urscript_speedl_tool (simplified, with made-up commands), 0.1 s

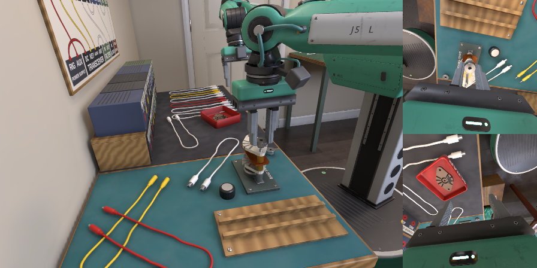R 123 221 818, 5 96 -26, 99 -1 15, 80. L 108 235 426, 1 100 -1, -99 0 -15, 23. Base. Camera 359, -3 46 89, 100 7 0

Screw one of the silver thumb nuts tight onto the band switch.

right: speedl(in_tool([0.000, 0.000, 0.000, 0.00, 0.00, 0.00]), a=5)
right: rq_move(70)
left: speedl(in_tool([-0.001, 0.000, 0.019, 0.00, 0.00, 0.00]), a=5)
left: rq_move(222)
set_base([0.000, 0.000, 0.00])
